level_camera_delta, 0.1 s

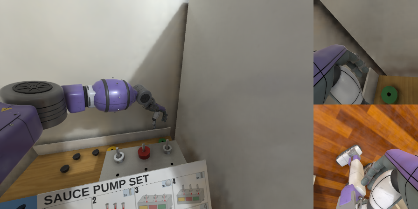R 187 859 -251, -28 51 82, -23 79 -57, 30, tips 15 25 124, 21 69 125, 4 69 126, -12 70 122. L 14 356 479, -1 100 -1, -66 -1 -75, 68, tips 15 -6 125, 23 -89 125, 6 -89 125, -10 -40 66. Base. Camera 1330, 0 45 89, 100 0 0

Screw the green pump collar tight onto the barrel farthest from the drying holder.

R500500500500500500501t500500500i500500500r500500500 L516549520501509499501t500500500i500500500m500500500r499500500 B500500500
